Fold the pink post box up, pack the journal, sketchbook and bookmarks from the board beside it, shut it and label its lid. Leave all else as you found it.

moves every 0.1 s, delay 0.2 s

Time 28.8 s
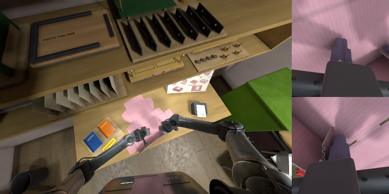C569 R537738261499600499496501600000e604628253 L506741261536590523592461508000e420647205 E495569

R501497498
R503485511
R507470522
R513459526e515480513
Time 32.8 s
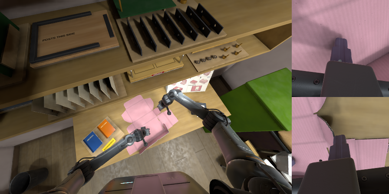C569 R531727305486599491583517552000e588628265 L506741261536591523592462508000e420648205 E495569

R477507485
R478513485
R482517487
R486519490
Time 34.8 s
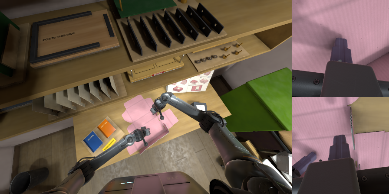C569 R519722298488599492584514553000e586629264 L506741261536590523592461508000e420647205 E495569

L499503500
R499499496500499500500 L498494500500500501500
R491493481499494504500 L496473496501503505500
R485489465499489508500 L493454491502507510500e480494499
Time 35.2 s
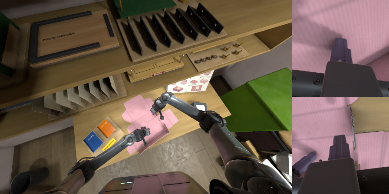C569 R519722297488599492584514553000e586629264 L506740261536591523592462508000e419647205 E495569

R489494456499486510500 L492451480503512516500e481493505
R495505454498486510500 L491457471503515520500e486494514
R499517457498487510500 L494474458503516521500
R499526462498487510500 L493491450503516522500
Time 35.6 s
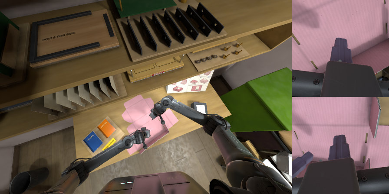C569 R514719282478597488571524566000e594631257 L503722255522595522598479494000e412645207 E495569

R498535472498487511500 L492501444503516523500
R497542482498487510500 L492504444503516522500
R497535491499492506500 L492504449503514519500
R498523497500497503500 L493503454502511516500
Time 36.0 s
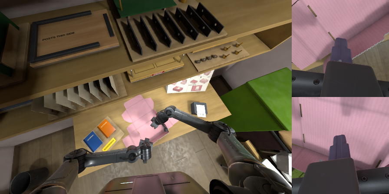C569 R514732267467592479552536577000e595635251 L500718233496597525595512470000e416643225 E495569

R500515500 L495503465501507510500
R501511500 L497504475
R501509500 L497518485503500503500
L499534492505500504500
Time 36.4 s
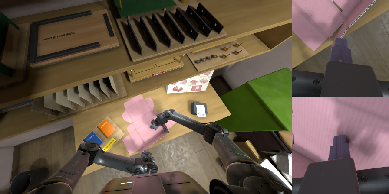C569 R513741266464590477546539580000e591636250 L498719215482594529586530458000e425644227 E495569

L497539501504500502500
L491535507
L487522511501500499500
L486508512501501497500
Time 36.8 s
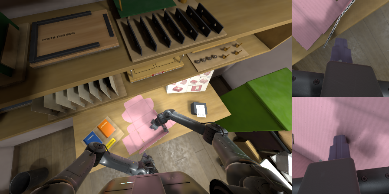C569 R513741266464590476546540580000e591636250 L496733214478591535585536460000e432646226 E495569

L483502519500502491500
L482501525498502485500
L488500531495502483500e463478527
L498499533492503484500
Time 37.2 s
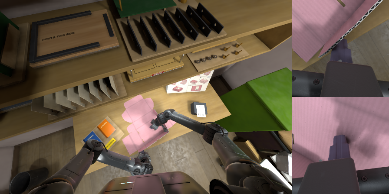C569 R513741266464590476546540580000e591636250 L490737221488593536587528459000e422641235 E495569

L508499532489502487500
L516499529486502491500e481500484
L522500523484501497500e505510484
L525500518485500503500
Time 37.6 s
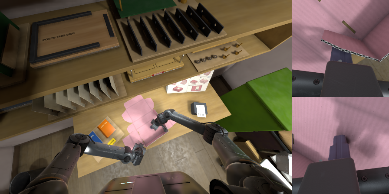C569 R513741266464590476546540580000e591636250 L491738234509597522589503454000e410637235 E495569

L526501509488500507500
L524501502492500509500
L520500497495500506500
L516499495
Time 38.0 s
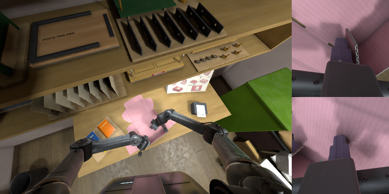C569 R513741266464590476546540580000e591636250 L501738240504600503589498454000e425644230 E495569

L509500496500500501500
L503498498
L490486502
L478471504e477498493
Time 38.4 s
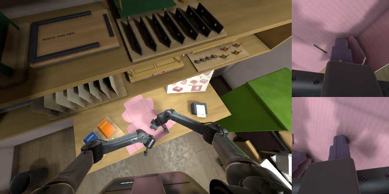C569 R513741266464590476546540580000e591636250 L507738239500600500589501454000e431645229 E495569

L471461500e474499485
L468457494500498500500e478502474
L458467493500487500500e473501467
L448481497500474501500e464495466
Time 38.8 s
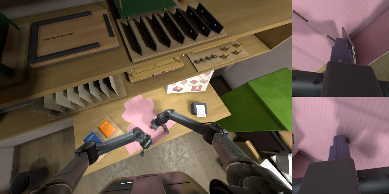C569 R513741266464590476546540580000e591636250 L497724239500600500589500454000e420645222 E495569

L446499508500468501500
L450514520500466501500
L453523528500466500500
L458526529500467500500
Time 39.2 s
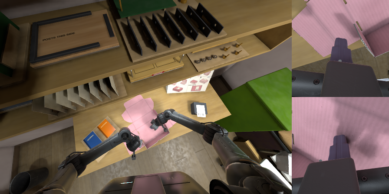C569 R513741266464590476546540580000e591636250 L476719240500600500600500491000e403641212 E495569

L463526528500470500500
L471525523500474499500
L480522516501480500500e496498501
L487518510501486500500
